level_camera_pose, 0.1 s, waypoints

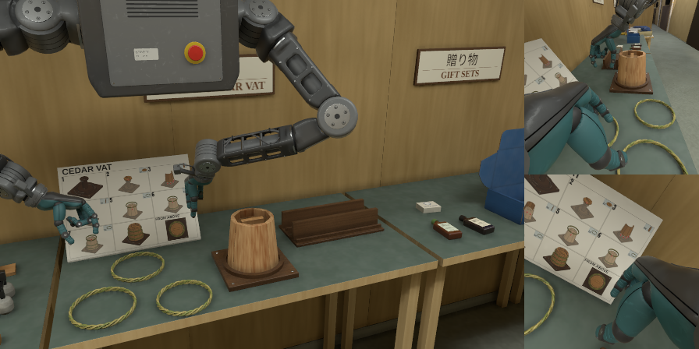R -217 520 1167, -11 99 -3, -33 -1 94, 32, tips 15 15 125, 15 80 125, 7 44 74, -10 40 66. L -470 510 984, 40 86 -31, -70 7 -71, 32, tips 15 -14 124, 15 -79 125, 6 -43 74, -10 -40 66. Base. Camera 692, 0 33 94, 100 1 0
R446630542489599497467499594032t500500500i500500500m500500500r500500500 L382628496540586469430507429032t500500500i500500500m500500500r500500500 B500500500

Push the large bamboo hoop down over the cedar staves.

R436639523482598495466499594031 L379637487547585478450505414032
